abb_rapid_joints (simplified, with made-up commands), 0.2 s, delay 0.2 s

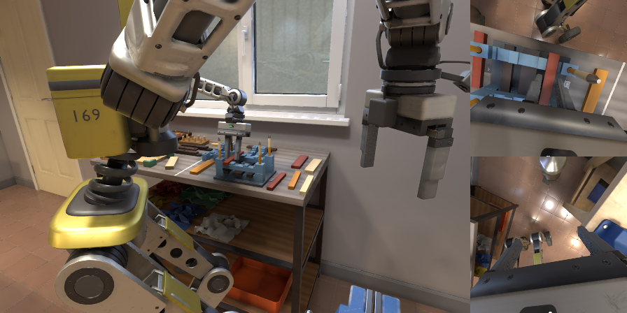R joints -33 131 29 112 -61 69 -141, 398 -284 231, 0 0 -100, 0 -100 0, 110. L joints 65 88 -86 127 -88 74 -93, 265 315 77, -16 -20 -97, -77 63 0, 27. Torso joints 302. Base. Camera 86 -614 402, 19 93 -33, 98 -21 -4
T_ROB_R: MoveAbsJ [-32.9,131.1,29.1,112.3,-61.3,68.7,-141.3], v10, fine, tool0;
T_ROB_R: g_MoveTo 110.0;
T_ROB_L: MoveAbsJ [65.3,88.3,-86.5,126.8,-88.1,74.0,-93.3], v10, fine, tool0;
T_ROB_L: g_MoveTo 27.4;
Set_torso [301.9];
Set_base [0.0,0.0,0.0];

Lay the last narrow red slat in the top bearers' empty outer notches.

T_ROB_L: MoveAbsJ [67.4,88.3,-83.9,127.9,-85.9,77.6,-91.9], v100, fine, tool0;
Set_base [-0.3,-0.1,0.0];
